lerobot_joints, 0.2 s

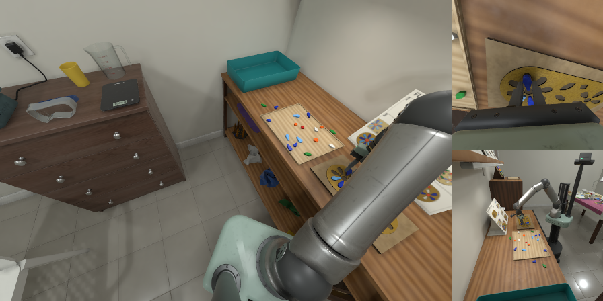R joints 15 39 -15 93 10 65 -9, 488 -219 39, -25 11 -96, -42 -91 0, 18. Torso joints 421. Base. Camera -1 177 640, 52 21 -82, 38 -93 0
{"j1.pos": 15.0, "j2.pos": 39.4, "j3.pos": -15.4, "j4.pos": 93.2, "j5.pos": 9.7, "j6.pos": 64.8, "j7.pos": -9.2, "grip.pos": 16, "t1.pos": 420.5, "forward.pos": 0.0, "left.pos": 0.0, "turn_left.pos": 0.0}

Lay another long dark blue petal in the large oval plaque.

{"j1.pos": 15.1, "j2.pos": 39.9, "j3.pos": -15.3, "j4.pos": 93.3, "j5.pos": 9.8, "j6.pos": 64.2, "j7.pos": -9.3, "grip.pos": 13, "t1.pos": 420.5, "forward.pos": -0.1, "left.pos": 0.0, "turn_left.pos": 0.0}
